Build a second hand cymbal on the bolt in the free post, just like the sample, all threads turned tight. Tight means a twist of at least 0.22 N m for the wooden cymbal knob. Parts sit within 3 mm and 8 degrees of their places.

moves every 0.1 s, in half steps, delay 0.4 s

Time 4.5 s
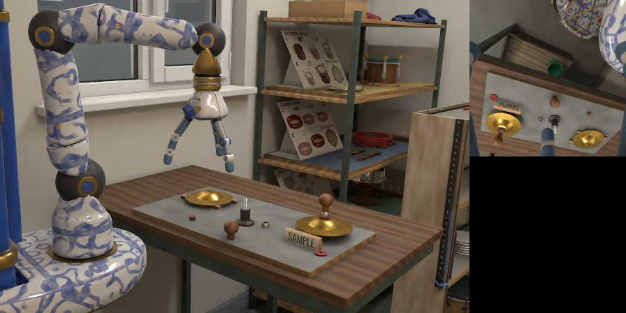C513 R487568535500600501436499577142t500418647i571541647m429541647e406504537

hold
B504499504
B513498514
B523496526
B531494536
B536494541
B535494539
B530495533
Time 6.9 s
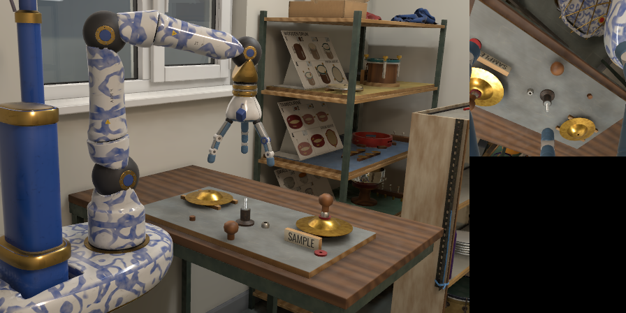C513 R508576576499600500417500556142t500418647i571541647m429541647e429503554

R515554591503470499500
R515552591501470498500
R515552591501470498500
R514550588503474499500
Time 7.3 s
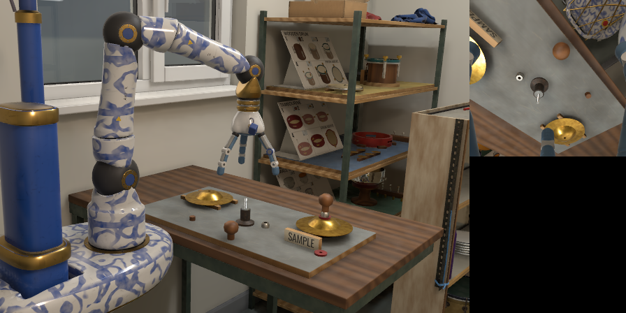C513 R511588596500600499407500536142t500418647i571541647m429541647e438503564

R513548579503478499500
R511538561503484499500
R508524543
R505512524501498498500
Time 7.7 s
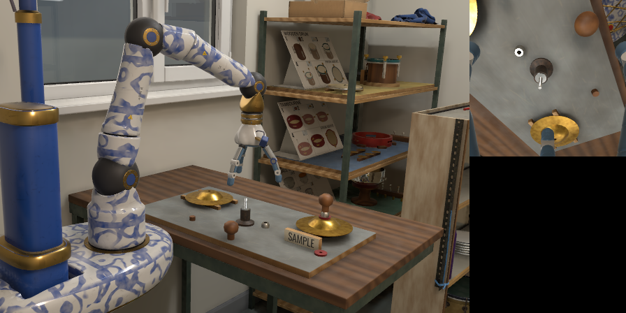C513 R514600615499600499401500514142t500418647i571541647m429541647e447505578

hold
hold
hold
hold
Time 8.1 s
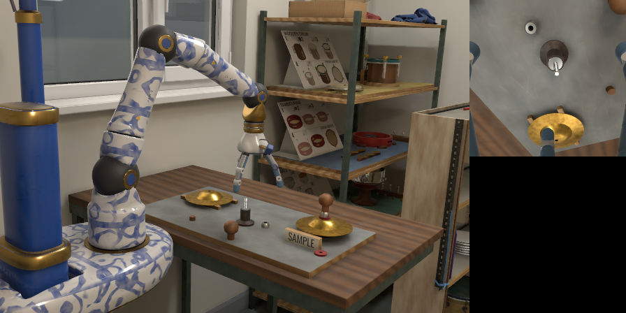C513 R516607627499600499400499505142t500418647i571541647m429541647e453510588

hold
hold
hold
hold
hold
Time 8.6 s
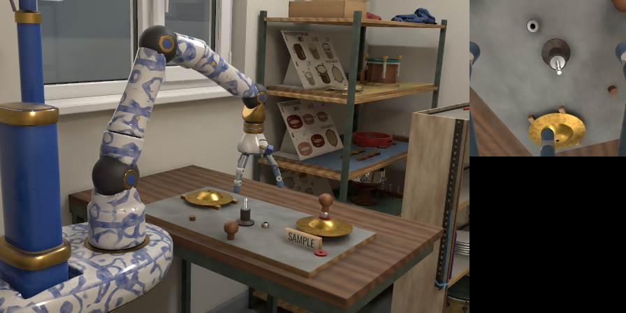C513 R516607628500600500400500505142t500418647i571541647m429541647e454510589

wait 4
R504500498t500503500i498499500m502499500
R505500496t500508500i493496500m507496500
R507500495t500512500i490494500m510494500
R510502494t500510500i491495500m509495500
R511504493500502500500t500508500i491495500m509495500
R512504491t500506500i491495500m509495500
R515504490500502500500t500505500i491495500m509495500
R515506490t500506500i491495500m509495500
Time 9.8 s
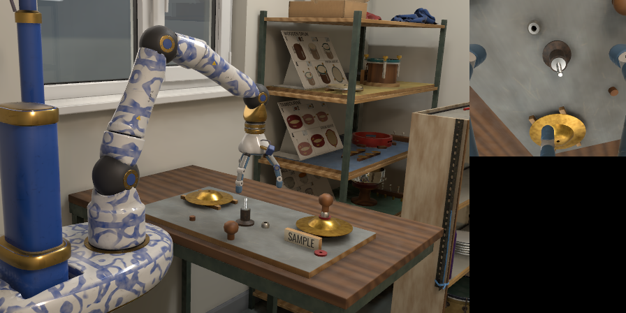C513 R517607627500600500400500505132t500426647i564537647m436537647e454510589

R515508490500502500500t500507500i491495500m509495500
R515508490501504498500t500507500i490494500m509494500
R514510492t500508500i490494500m510494500
R514514492500502500500t500508500i490494496m510494496
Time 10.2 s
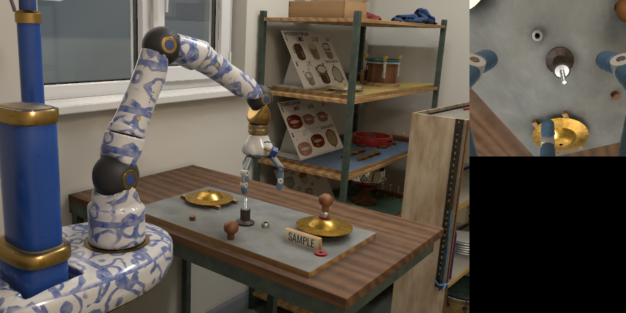C513 R519608625500600500400500506111t500435647i554531647m446531647e456511589

R511516493t500508500i490494491m510494491
R511516493500502500500t500508500i490494487m510494487
R508516493500504500500t500510495i490495489m510495489
R507518495t500511491i497498494m504498494
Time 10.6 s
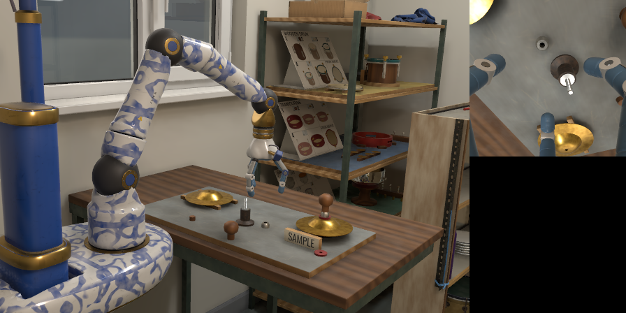C513 R523610623500600500400500508086t500444647i542524647m458524647e458512590

R506520497500502500500t500512488i497498498m503498498
R504520498500502500500t500511490
R504520498501502498500t500510498i492496497m507496497
R504520498501502498500t500496503i499500500m501500500
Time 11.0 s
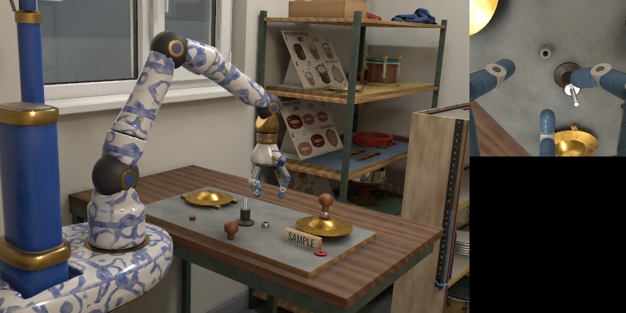C513 R525614622500600500400500510058t500455646i528516635m472516635e460513591

R501518498500502500500t500497500
R500516500500502500500t500500496
R500514500500502500500t500504497i499499500m501499500
R500512500t500508496i489494494m511494494
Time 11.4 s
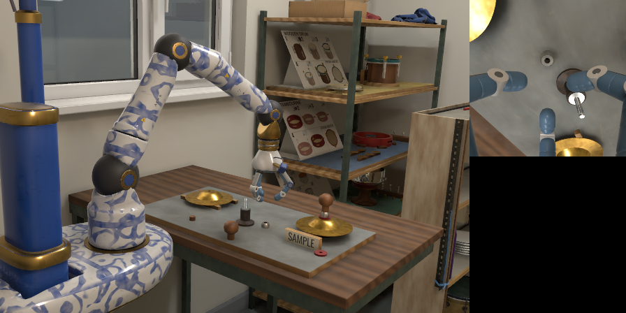C513 R526618621500600500401500511042t500470634i524514632m475514632e462514592

R500510500t500500499i501500500m499500500
R500508500t500499500
Rt500498501
hold
